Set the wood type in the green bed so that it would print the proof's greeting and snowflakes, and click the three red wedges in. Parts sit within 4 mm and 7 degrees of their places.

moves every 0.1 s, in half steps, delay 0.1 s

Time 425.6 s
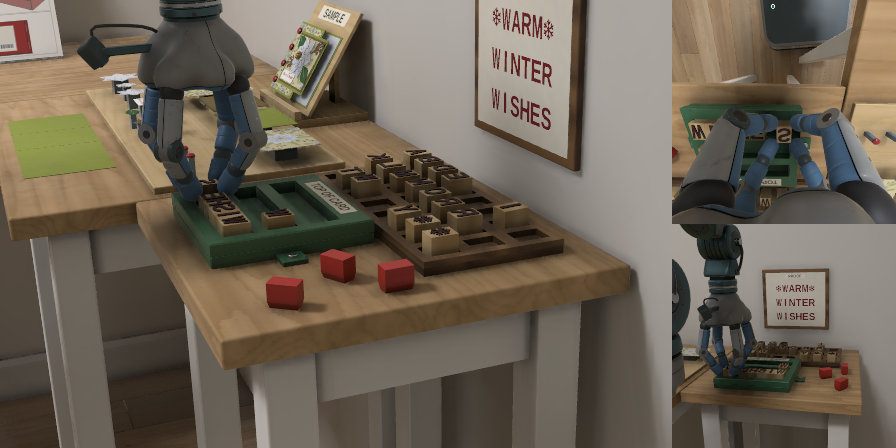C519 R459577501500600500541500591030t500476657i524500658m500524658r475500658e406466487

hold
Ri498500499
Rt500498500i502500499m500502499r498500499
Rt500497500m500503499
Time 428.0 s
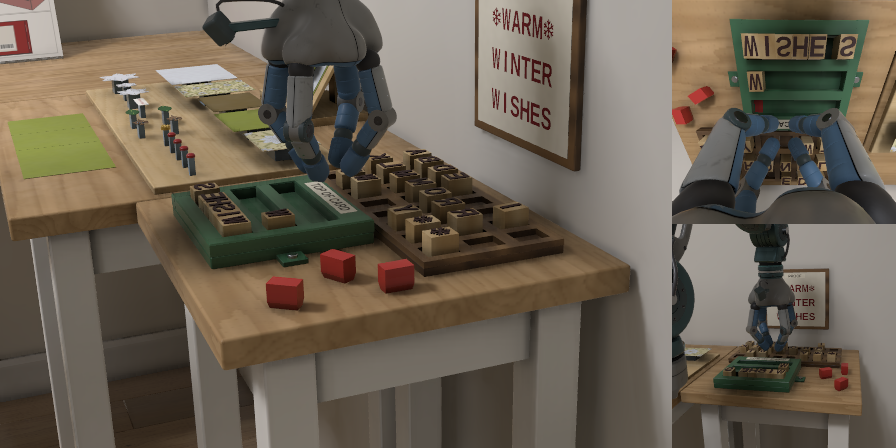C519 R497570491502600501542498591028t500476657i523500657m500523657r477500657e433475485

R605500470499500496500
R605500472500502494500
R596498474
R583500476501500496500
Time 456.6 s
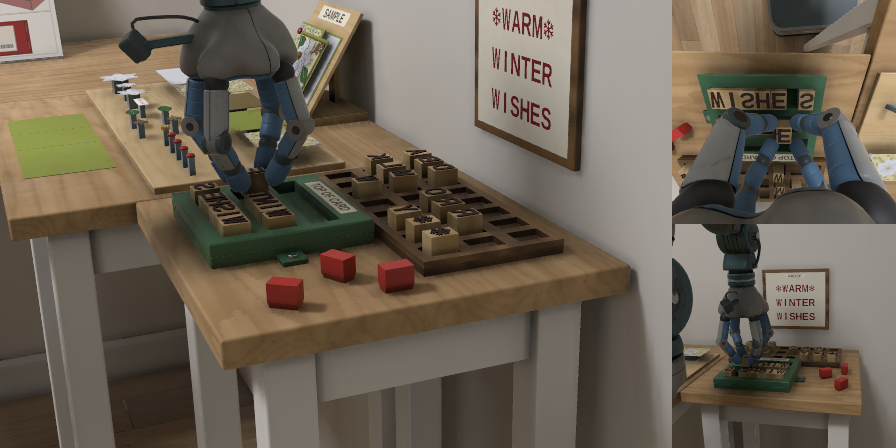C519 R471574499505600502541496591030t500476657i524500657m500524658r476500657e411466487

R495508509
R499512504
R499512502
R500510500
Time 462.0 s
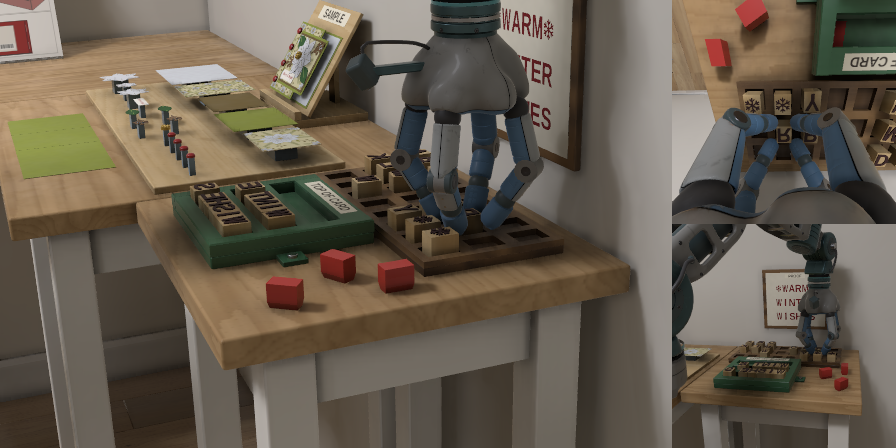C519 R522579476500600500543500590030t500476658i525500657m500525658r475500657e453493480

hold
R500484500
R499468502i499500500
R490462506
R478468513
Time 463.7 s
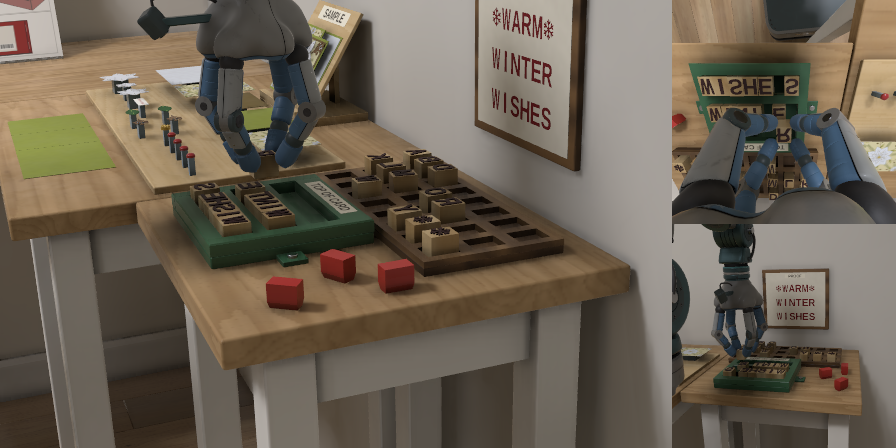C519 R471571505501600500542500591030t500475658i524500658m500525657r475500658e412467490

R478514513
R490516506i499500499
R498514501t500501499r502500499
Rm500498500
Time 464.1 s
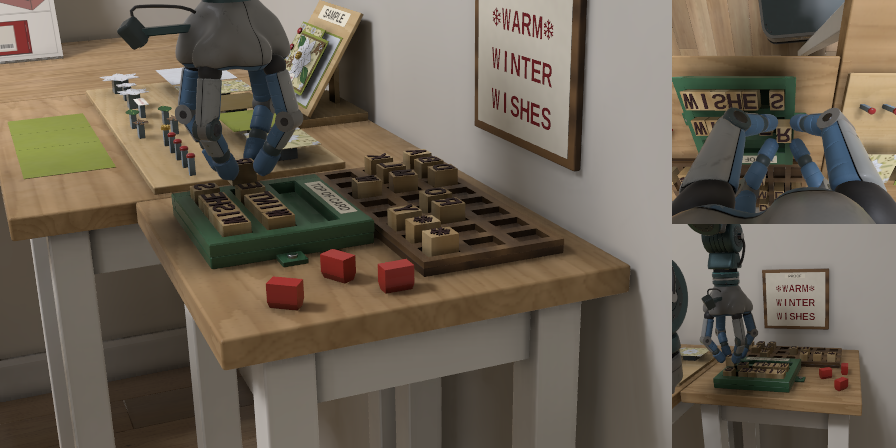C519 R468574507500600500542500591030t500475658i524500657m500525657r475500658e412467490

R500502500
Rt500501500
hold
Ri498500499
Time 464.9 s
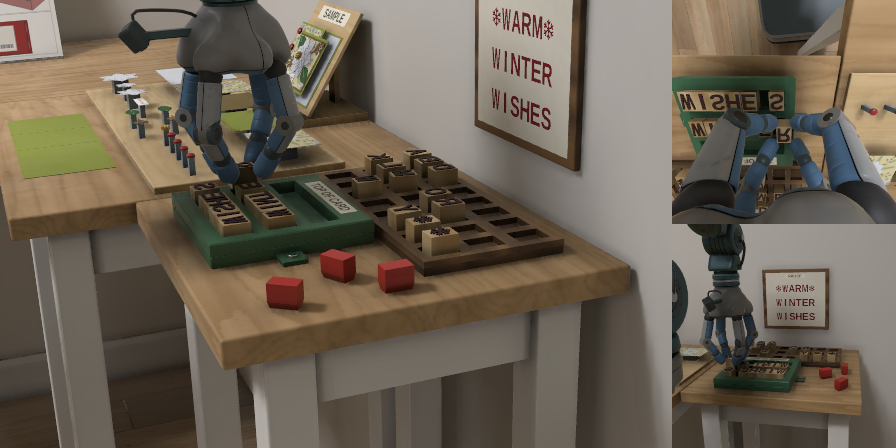C519 R468574507500600500542500591030t500476657i524500657m500524658r476500657e412467490

R506500487
R508500477
R511500474i498500500
R508500479
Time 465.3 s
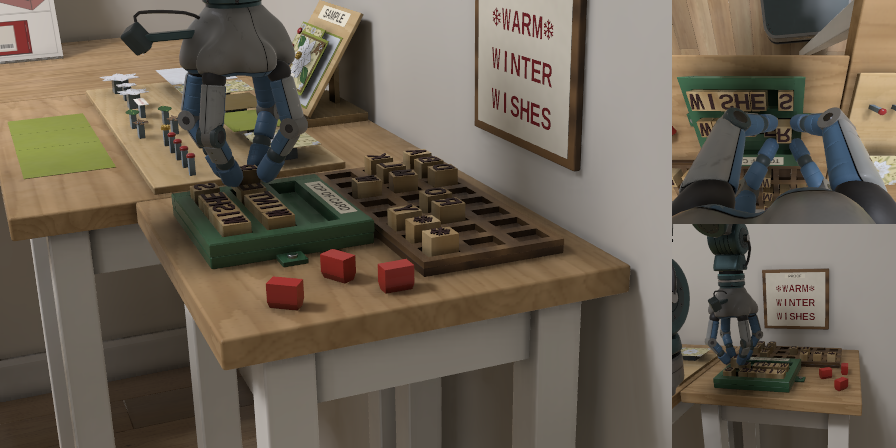C519 R470574503500600500542500591030t500476657i524500657m500524657r476500657e413467489

R506498487
hold
R499498502
R494498513
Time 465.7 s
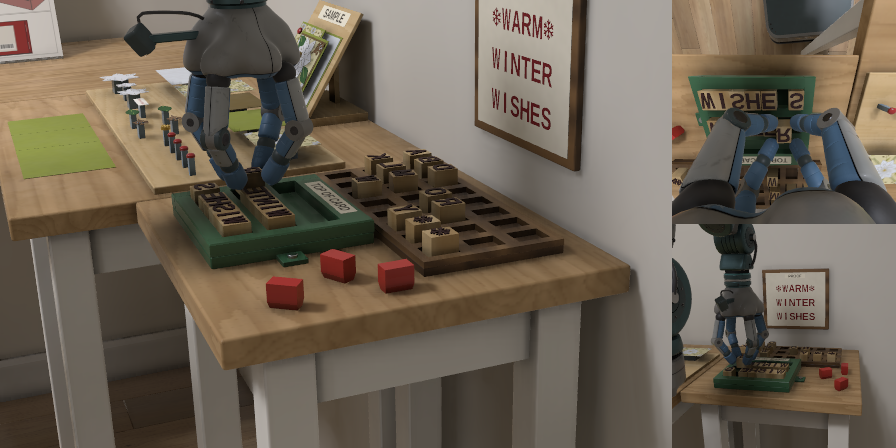C519 R471574501500600500542500591030t500476657i524500658m500524657r476500657e414467488

R492498523
R492504521
R495508511i498500499
R499510504
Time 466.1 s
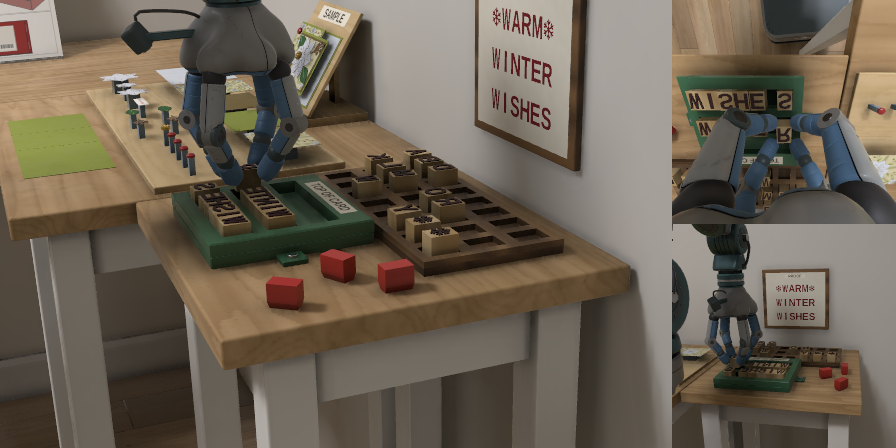C519 R469575505500600500542500591030t500476657i524500658m500524657r476500657e413467490

R500510500
R500510500
R500506500
R500504500
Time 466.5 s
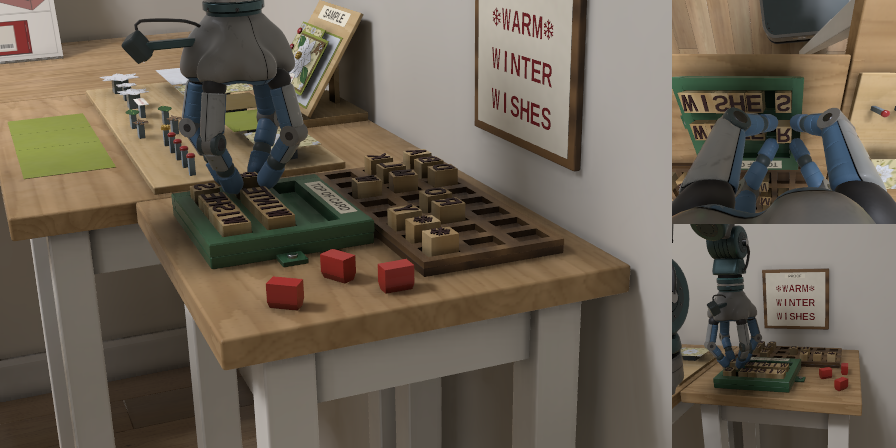C519 R469577505500600500542500591030t500476657i524500658m500524657r476500657e414467490

Rt500502500
hold
Rm500498500
Rt500498500i501500499m500502500r498500500
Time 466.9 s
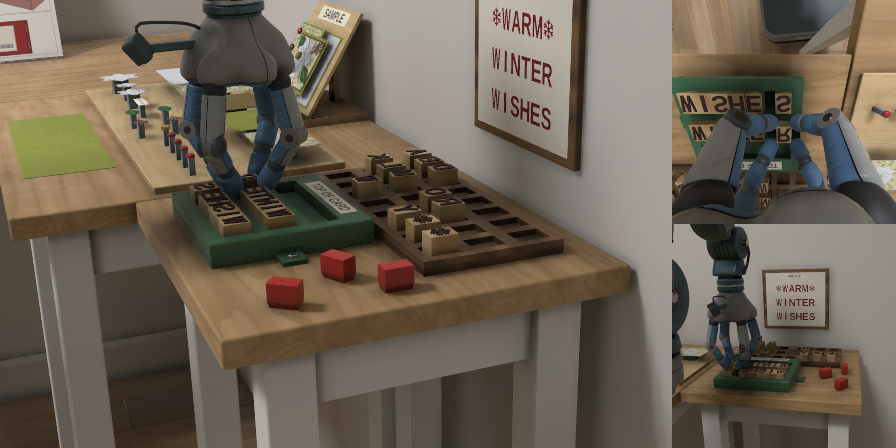C519 R469577505500600500542500591029t500476658i524500658m500524657r476500657e415467490

Rt500497499i502500499r497500499
Rt500497499i502500499m500503499
Ri502500500m500502500r498500500
Rt500499500
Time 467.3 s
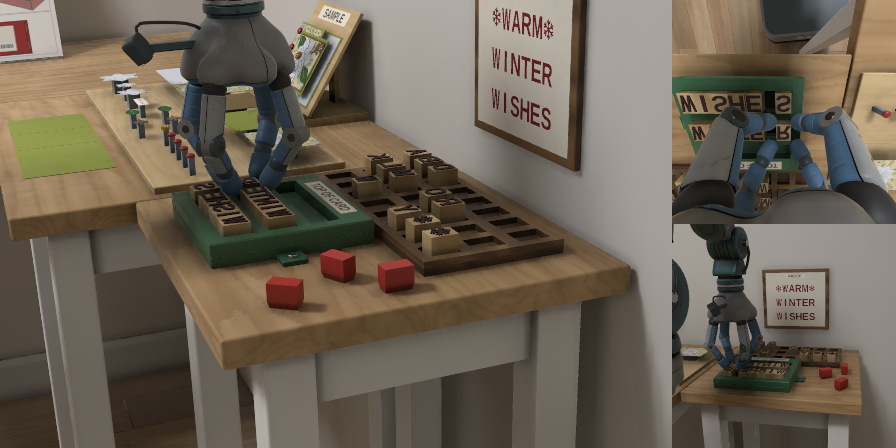C519 R469577505500600500542500591036t500473657i527500657m500527657r472500657e415467490

Ri501500501
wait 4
R500486500
R502472499
R514472487
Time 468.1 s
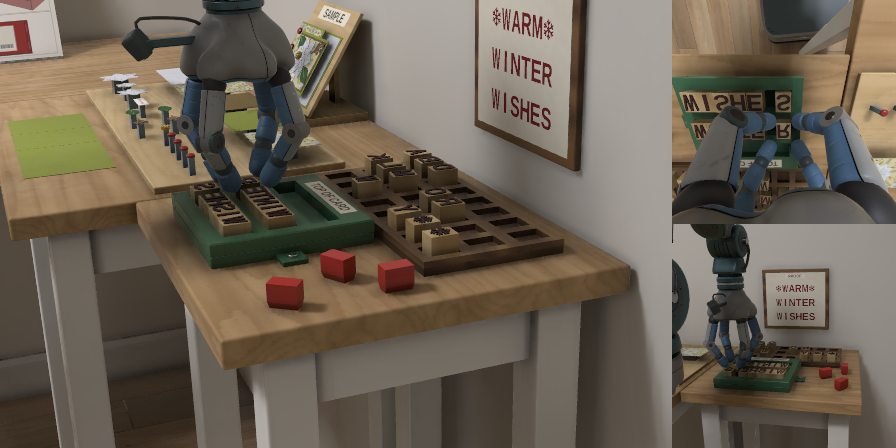C519 R469574505500600500542500591036t500473657i527500658m500527657r472500657e413467490

R530480473t500503500i497500500m500497500r503500500
R544488458t500507497i487500495m500487495r512500495
R557492449t500503500i497500500m500497500r503500500
R567496441t500509496i485500493m500485493r515500493
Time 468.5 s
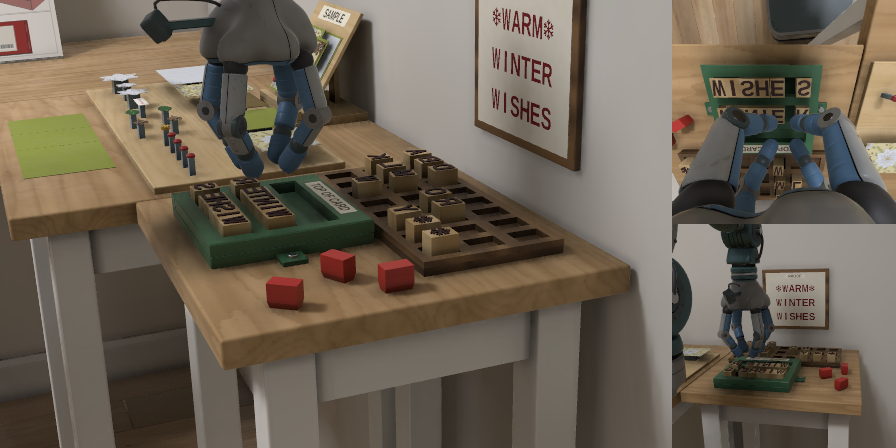C519 R478571497500600500542500591023t500478656i520500655m500520655r479500655e418468487

R574500433t500498502i504500502m500504502r496500502
R577500429t500505498i490500496m500490496r510500496
R577500429499502498500t500495503i508500504m500508504r492500504
R578500432
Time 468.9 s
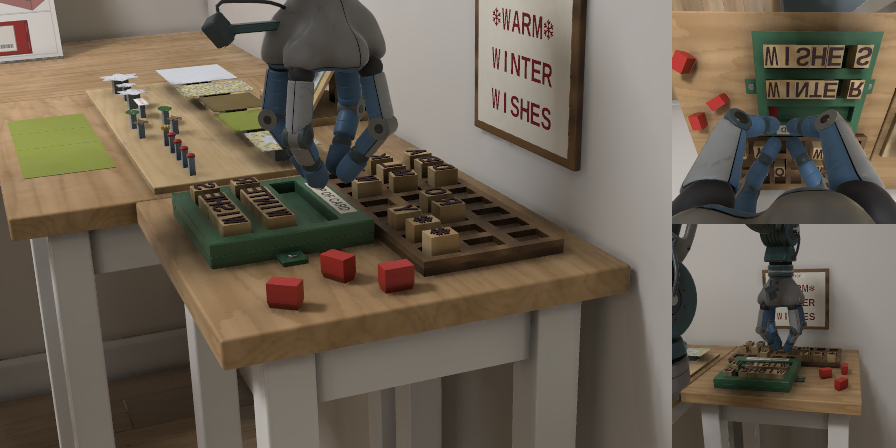C519 R495570482500600500542500591017t500480655i516500654m500516654r484500654e431473481

R576500433
R570500438
R561500444
R546502458i501500500
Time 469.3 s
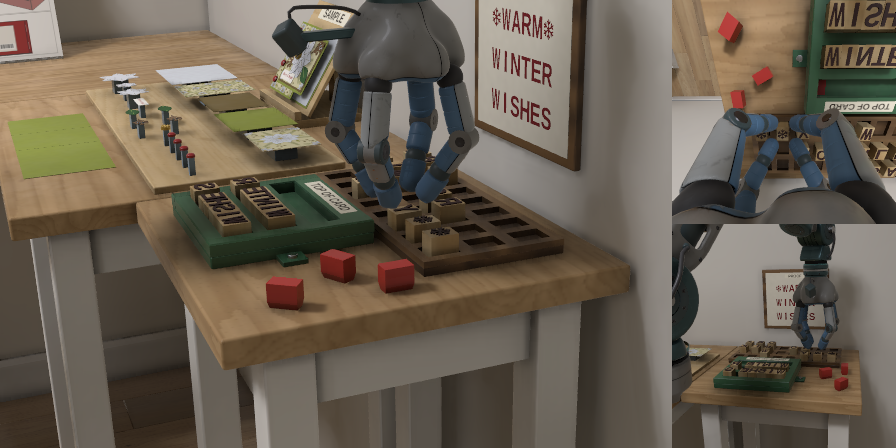C519 R510570468500600500543500590029t500476658i524500658m500524658r476500657e442482475

R532502473
R518502486
R508504494
R505504497
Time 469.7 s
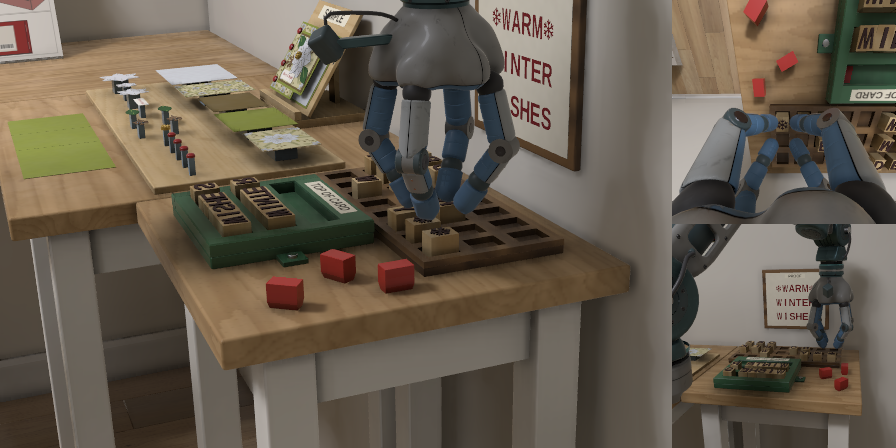C519 R515571464500600500543500590029t500476658i524500658m500524658r476500657e446486474

hold
hold
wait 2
R500514500
R500526500
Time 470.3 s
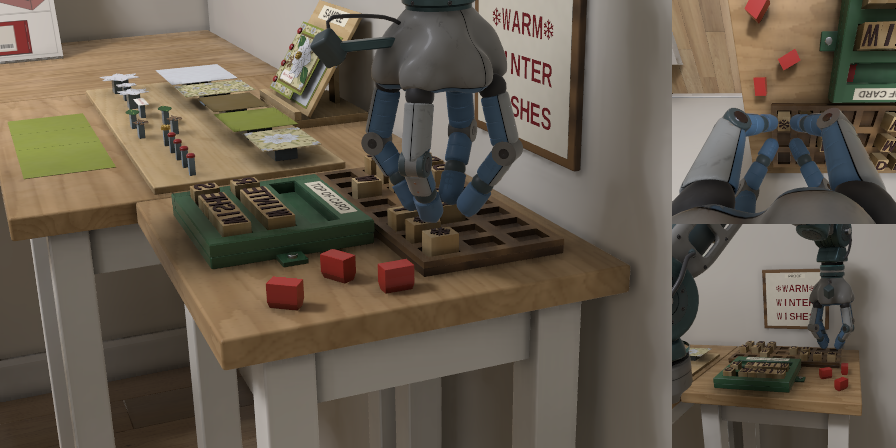C519 R515572464501600500543500590029t500476658i524500658m500524658r476500657e446487473

R500530500
R500526500
R500518500
R500512500
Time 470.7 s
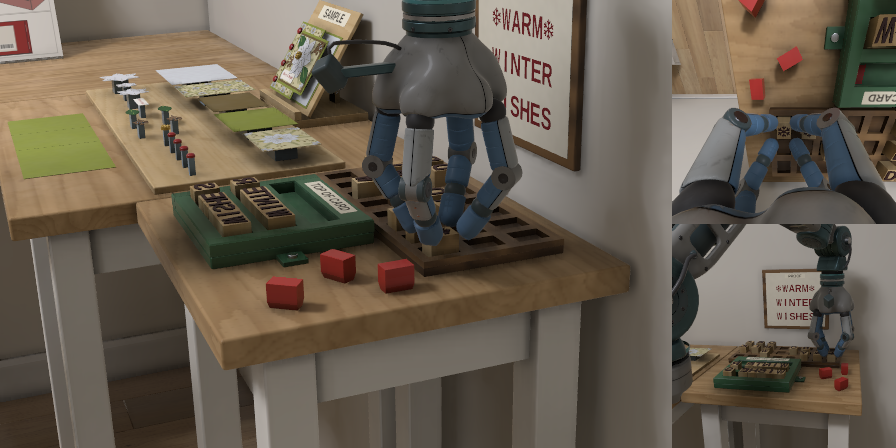C519 R515578464500600500543500590029t500476658i524500658m500524658r476500657e448488473

R500508500
R500504500
hold
hold
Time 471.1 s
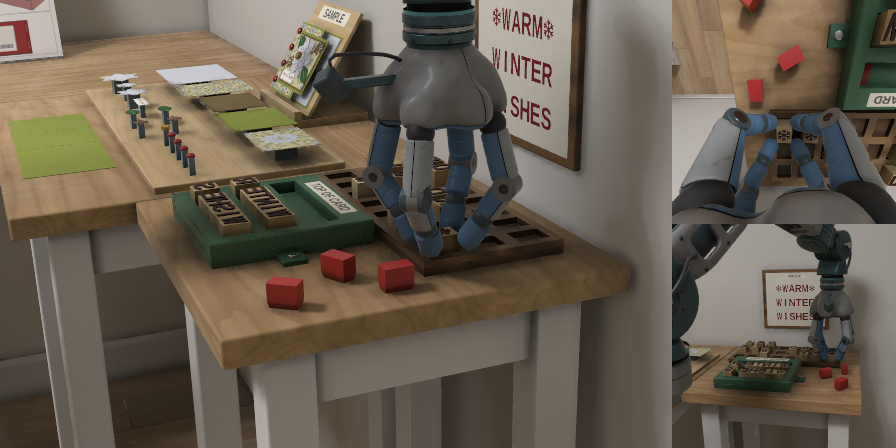C519 R515579464500600500543500590030t500475658i525500658m500524658r475500658e448488473

R500484500
R498468501t500501499m500500499
R490462506i499500499
R480466513
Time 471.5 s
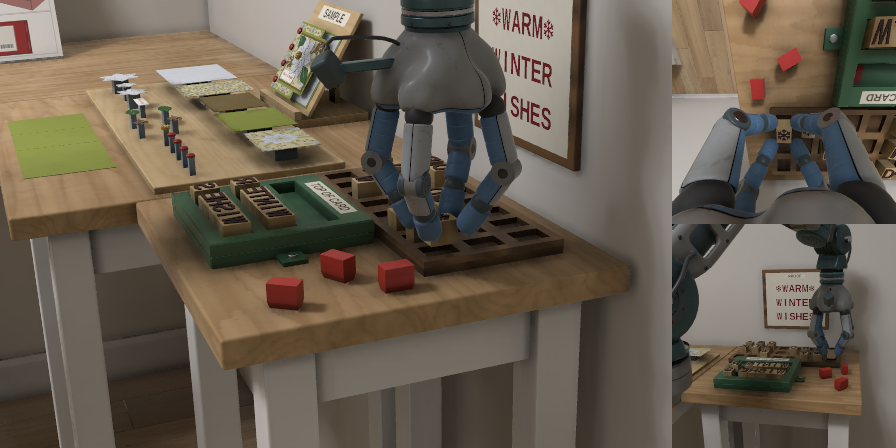C519 R514574464501600500543500590030t500475657i525500658m500525657r475500658e446486474

R465476524
R450488534i498500500m500499500
R439496542
R432498546t500501500
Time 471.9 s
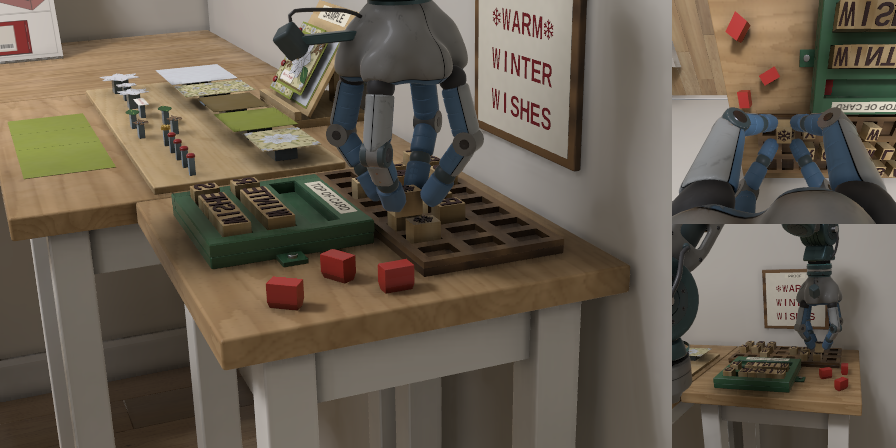C519 R504571471501600500543500590030t500476657i525500658m500525657r475500658e437478477

R435502543501498502500
R443504536r501500500
R457508530
R467512522
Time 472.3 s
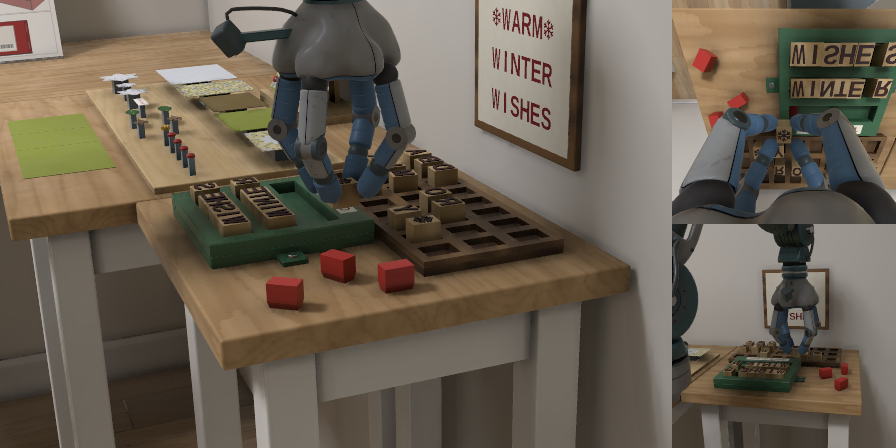C519 R492571479500600500542500591030t500476657i524500658m500525657r475500658e428472481

R480514513m500499500
R490512508i498500499
R497508503500500500500
hold
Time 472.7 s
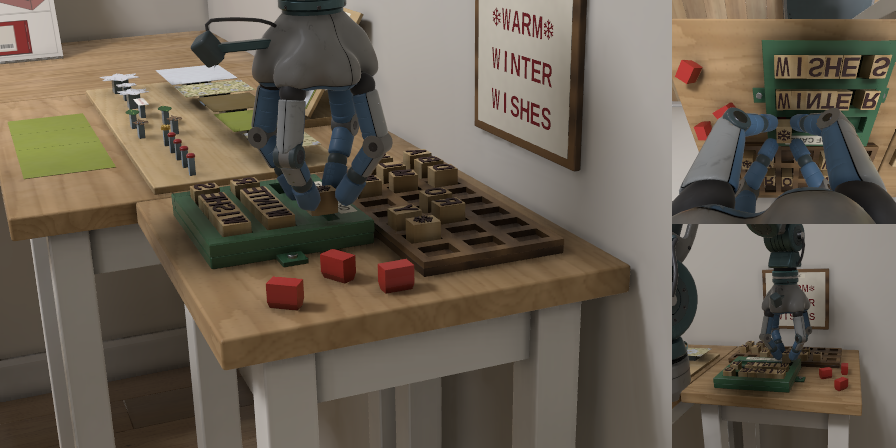C519 R489574481500600500542500591030t500476657i524500658m500525658r475500658e427472481

Rr501500499
R500500500
hold
hold
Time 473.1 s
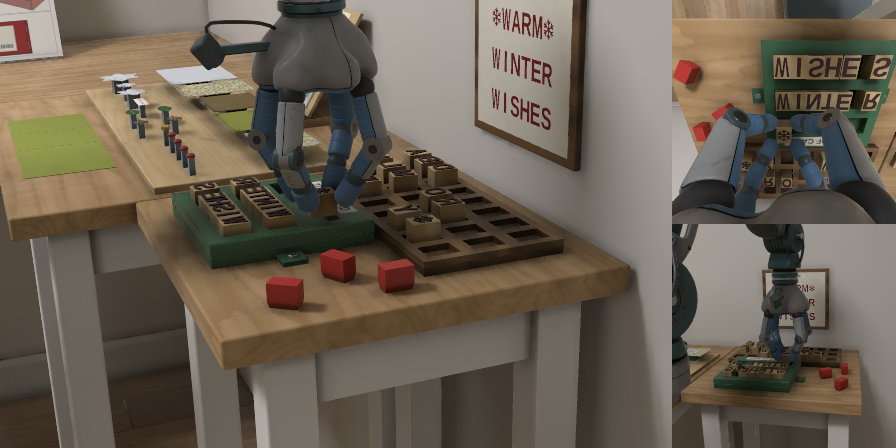C519 R489574481500600500542500591030t500476657i524500658m500525658r475500657e427472481

R501502498
R502504499r502500500
R502508499
R500512500
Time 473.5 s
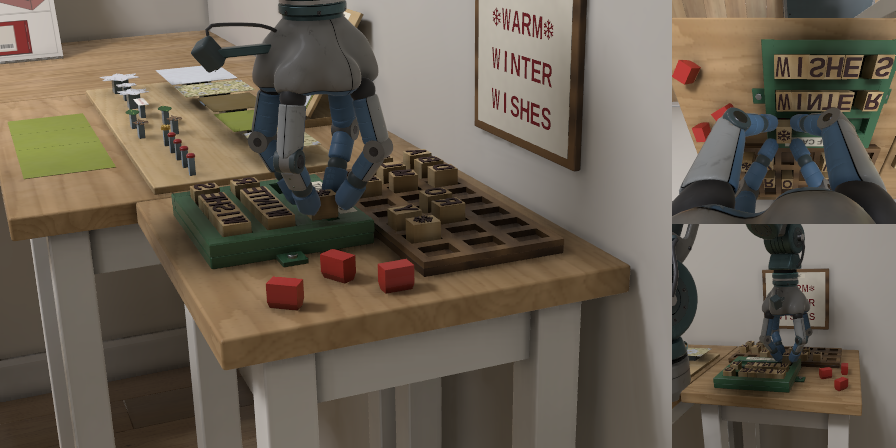C519 R489575481500600500542500591030t500476657i524500658m500525658r476500658e428472481

R498512499
R500508500m500498500
R500504500i498500499
hold
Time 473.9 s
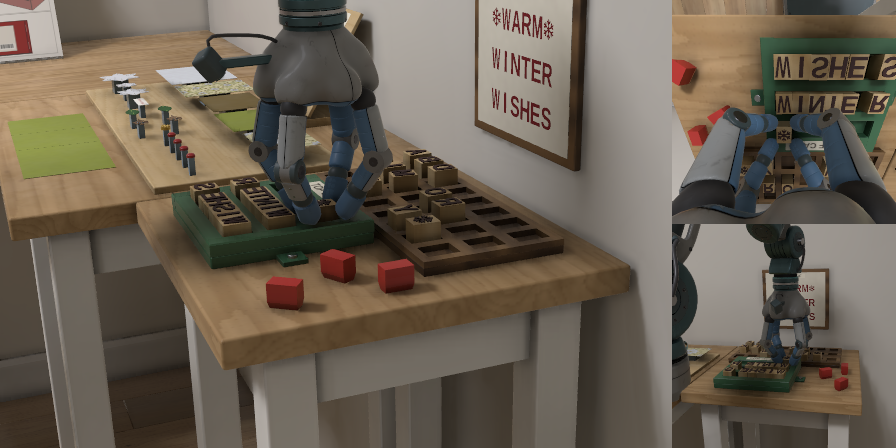C519 R489577481500600500542500591030t500476657i524500658m500524658r476500658e429472481

Rt500502500
hold
Rt500498500i502500499m500502499r498500499
Rt500497500m500503499
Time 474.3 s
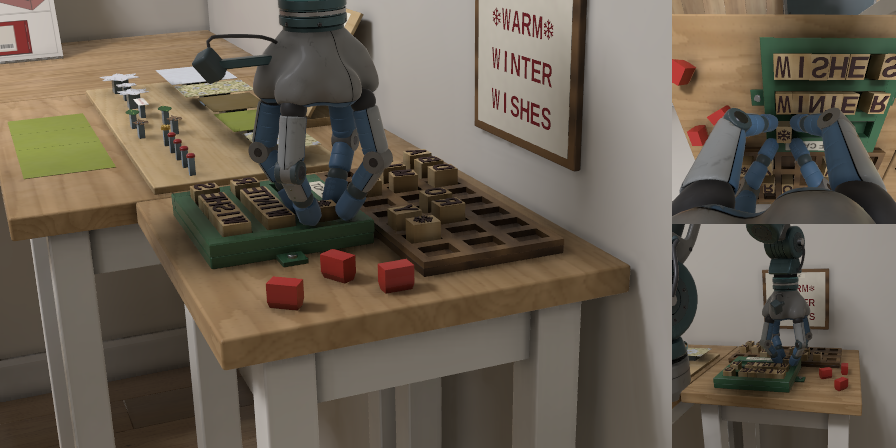C519 R489577481500600500542500591030t500476658i525500657m500524658r475500658e429472481

Ri502500499m500503499r497500499
Rt500498500i502500500r498500500
hold
Ri501500501
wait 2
R500498500
R500486500
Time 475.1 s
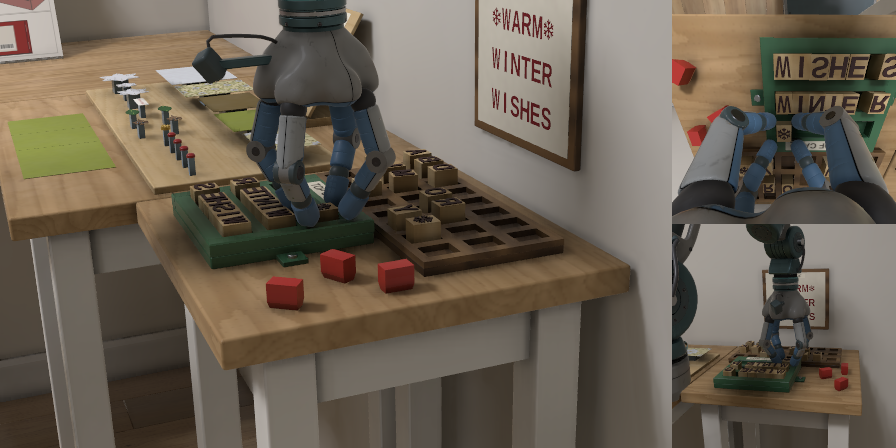C519 R489577481500600500542500591036t500472658i528500657m500527657r473500657e429472481

R501474502
R504472509
R509478521500502500500t500503500i497500500m500497501r503500501
R515486535500504500500t500508497i488500495m500490496r511500496
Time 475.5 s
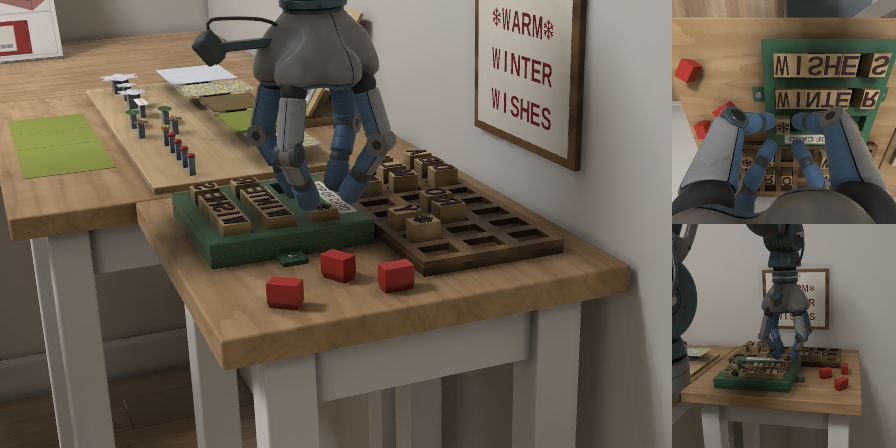C519 R490572482500600500542500591036t500472658i528500657m500527657r473500657e427471482

R521492545500504500500t500503500i497500500m500497500r503500500
R524496556500504500500t500509496i486500494m500487494r514500494
R527498561500504500500t500498501i503500502m500503502r497500502
R526500559i504500502r496500502
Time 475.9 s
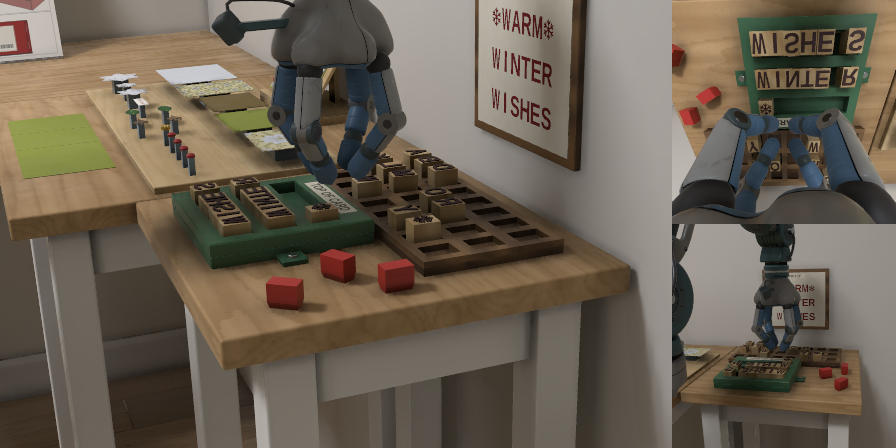C519 R494570493500600500545500589020t500480656i518500655m500519655r482500655e431473489

R524502550500502500500
R520502541
R514502533500502500500
R509502521
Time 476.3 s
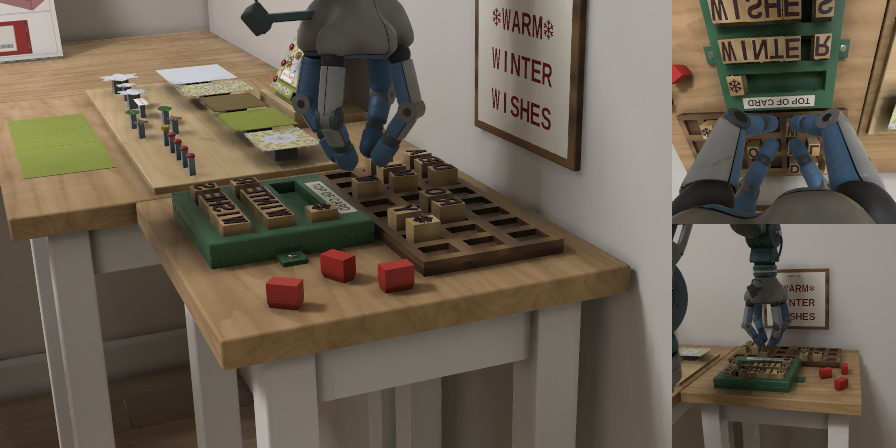C519 R499571503500600500547500589029t500476657i524500657m500524657r476500657e435476494

R505504512
hold
R501502502
hold
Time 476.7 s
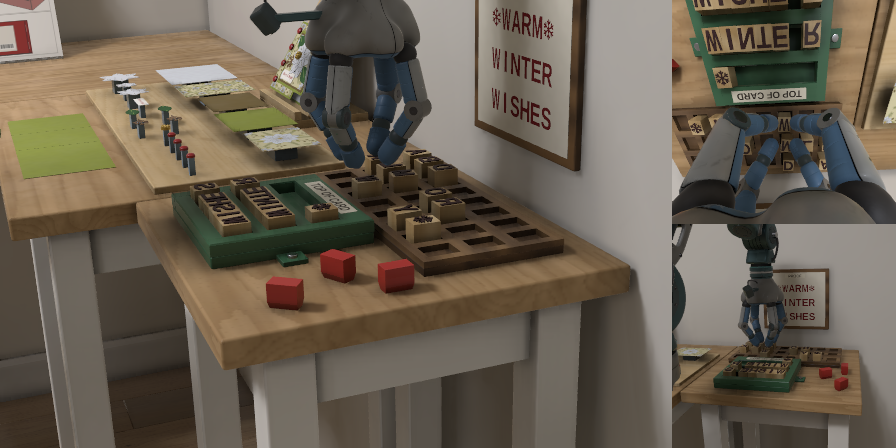C519 R500571506500600500547500588029t500476657i524500657m500524657r476500658e436476495

hold
hold
R500514500
R500526500
R500530500
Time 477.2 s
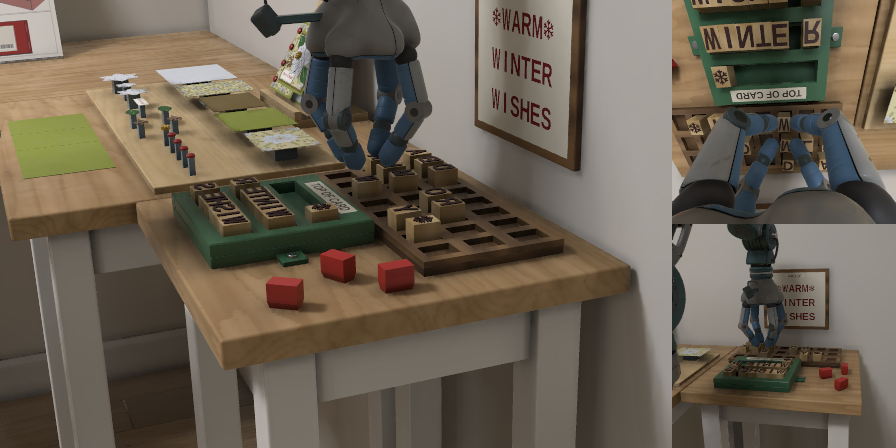C519 R500574506500600500547500588029t500476657i524500657m500524657r476500658e437477495

R500524500
R498518499
R500514500
hold
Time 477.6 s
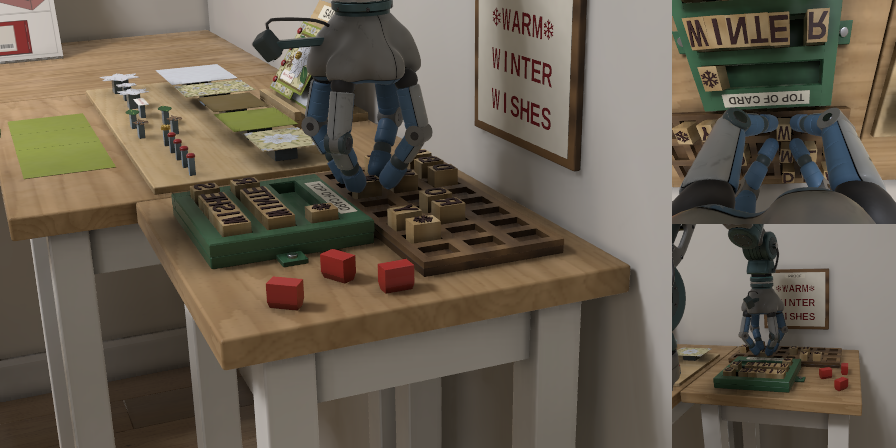C519 R500578506500600500547500588030t500476657i525500658m500524657r476500658e438478495

hold
hold
R500484500i499500500
R498468499
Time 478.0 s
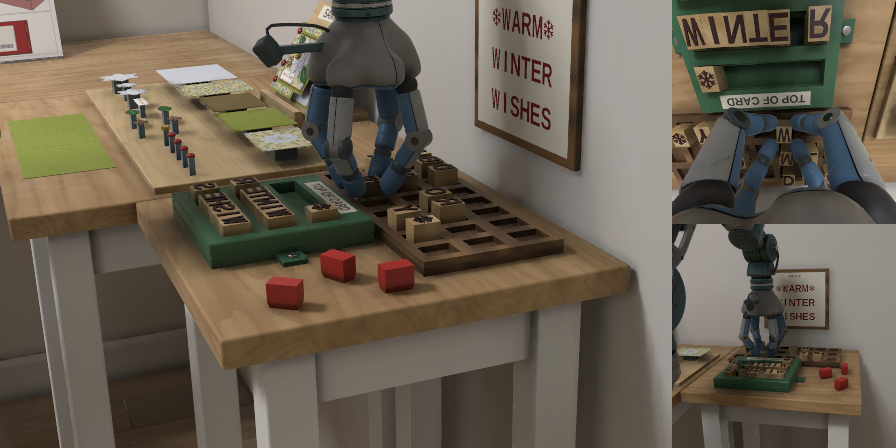C519 R500579506500600500547500588030t500475657i525500658m500525658r475500658e438478495

R492462492
R484466483500498500500t500501501m500499500
R473478470500496500500r501500499e468484471
R461488459500494500500i498500499e466482466
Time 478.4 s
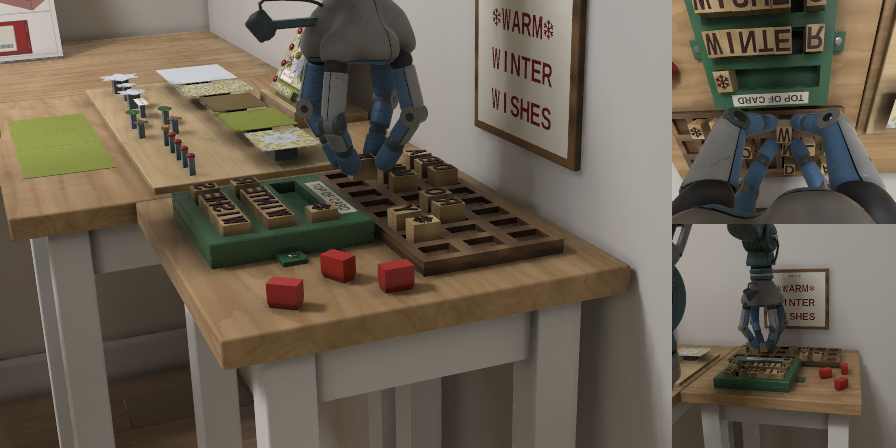C519 R498571504501600500546500589030t500475658i525500658m500525658r475500658e432474492

R457498451502494501500
R458504454t500501499
R465510462499498502500
R472512472
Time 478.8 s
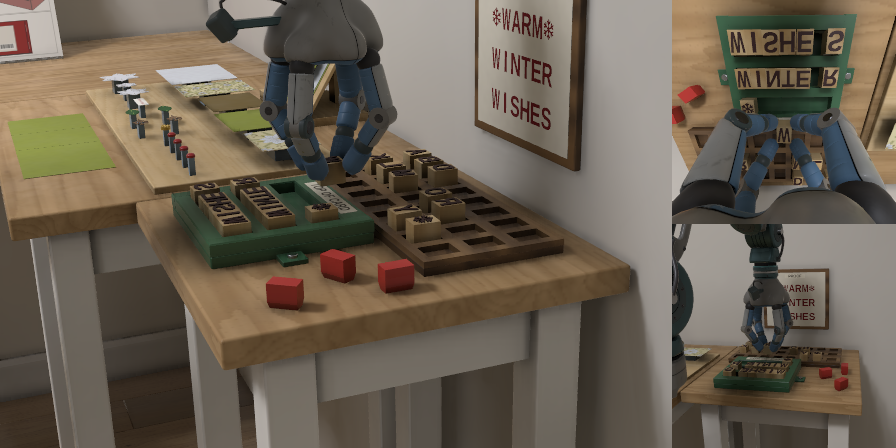C519 R489571493501600500543499590030t500476658i525500658m500525658r475500657e425471486

R484512483500498500500m500499499
R492512490t500500499
R497508495
R498504499i498500499r502500500
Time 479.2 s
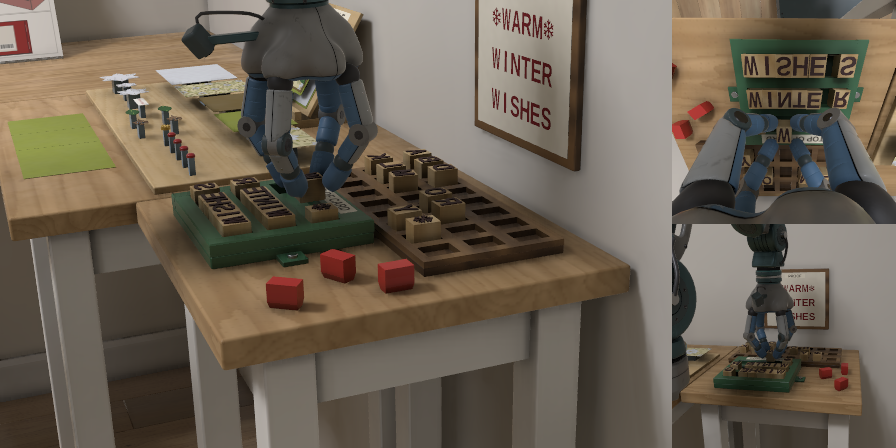C519 R486574490500600500542499591030t500476657i524500658m500525657r475500657e425471484

R500502500
Rt500501500m500498500
hold
hold
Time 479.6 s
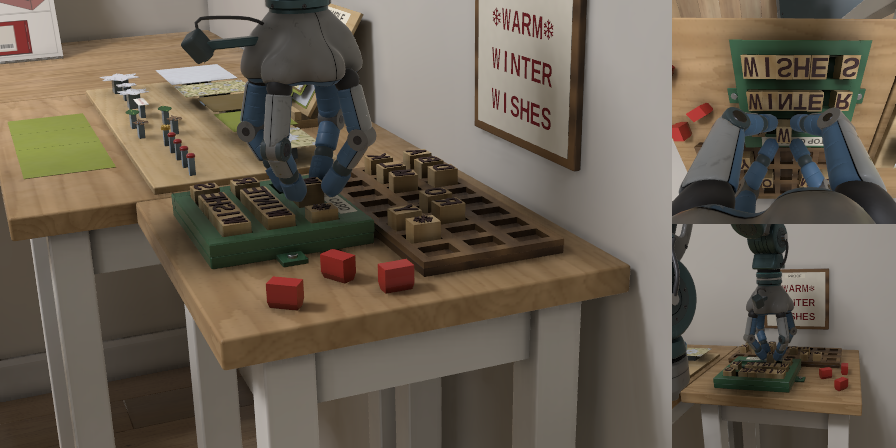C519 R486574490500600500542499591030t500475657i524500657m500524657r476500658e425471484

hold
hold
R501500498
R501502498
R501504498
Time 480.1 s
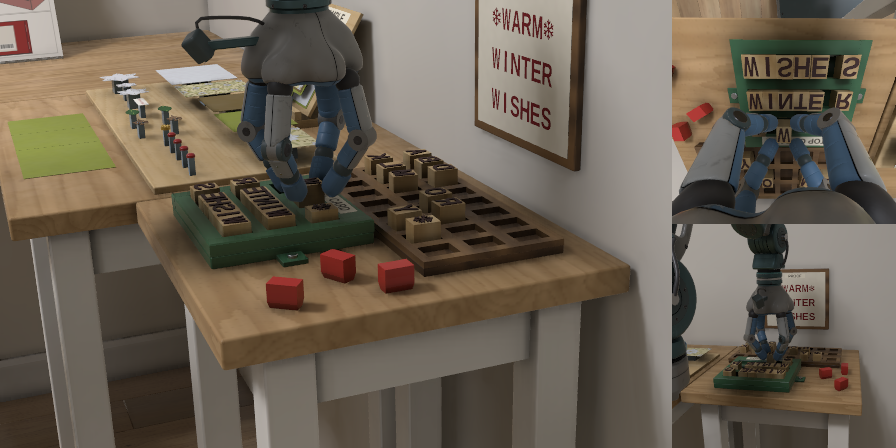C519 R486574490500600500542499591030t500475657i524500657m500524658r476500658e425471484

R500508500m500499499
R500512500
R500512500
R500508500
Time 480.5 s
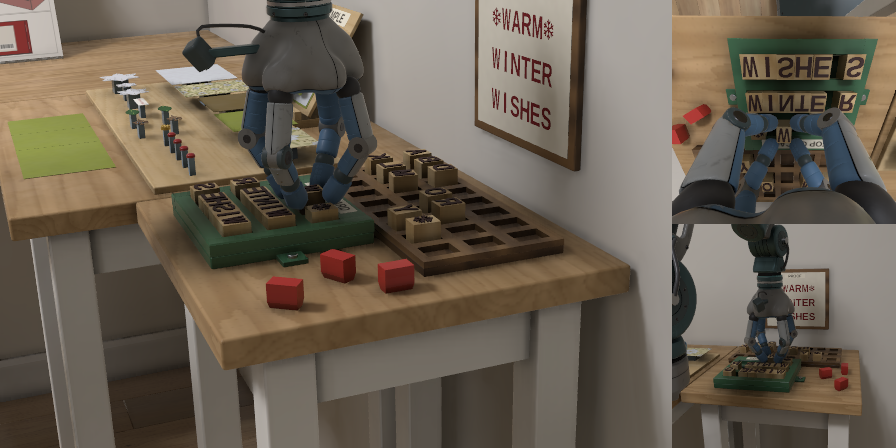C519 R486577490500600500542500591030t500475657i524500657m500524657r476500658e426471484

hold
hold
Rt500502500
hold
Rt500498500i502500500m500502500r499500499
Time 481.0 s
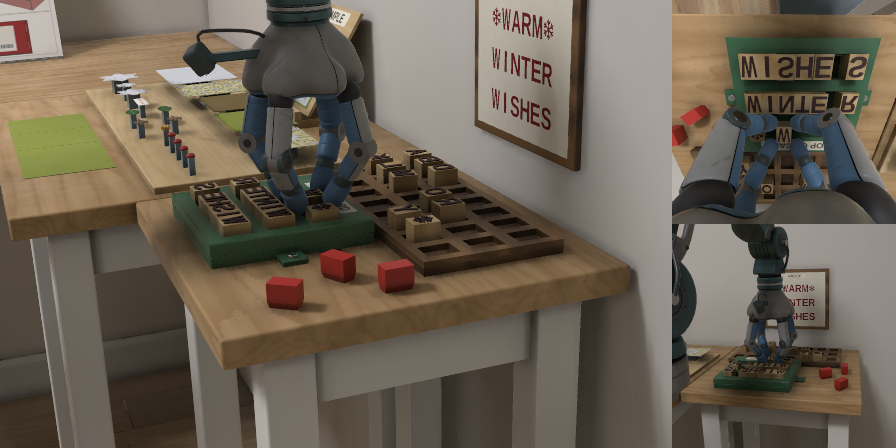C519 R486577490500600500542500591030t500476658i524500657m500524657r476500658e426471484

Rt500497500i503500500m500503500r498500499
Rt500497500
Rt500498500i502500500r498500500
hold
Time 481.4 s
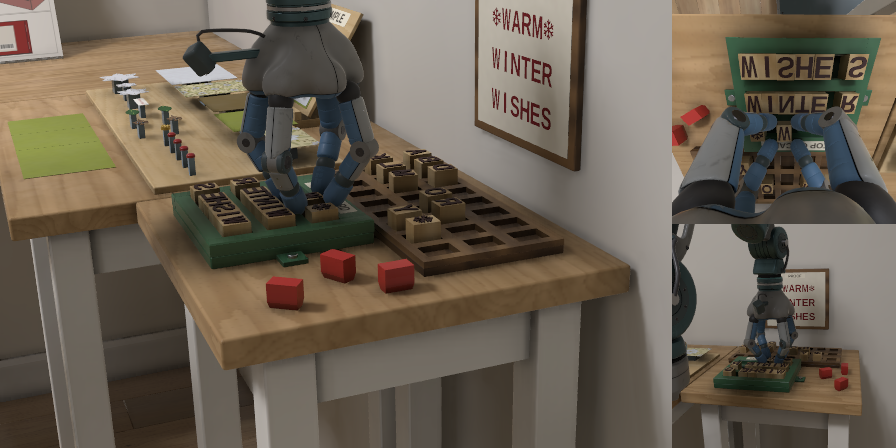C519 R486577490500600500542500591036t500473658i527500657m500527657r473500657e426471484

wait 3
R500498500
R500486500
R501474502
R506472510
